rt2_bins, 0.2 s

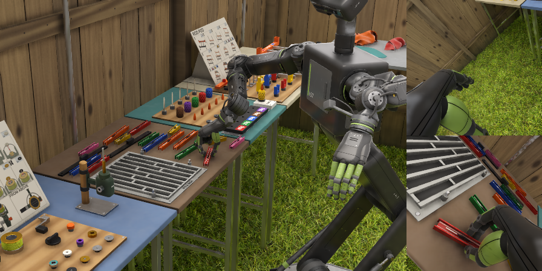R 407 -235 820, 0 0 -100, 90 -44 0, 15, tips 15 30 124, 24 60 126, 6 61 125, -10 40 66, -21 39 59. L 289 529 1058, 1 0 -100, -76 -65 0, 96, tips 15 12 123, 21 -106 124, 4 -106 125, -13 -107 122, -28 -104 102. Base. Camera 1011 1728 1753, -26 -88 -39, -96 28 1

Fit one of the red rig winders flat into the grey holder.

0 128 128 128 128 128 128 254 128 132 127 128 126 128 128 126 127 128 128 127 129 128 127 128 128 128 128 128 128 0 128 128 128 128 128 128 128 128 128 128 128 128 128 128 128 128 128 128
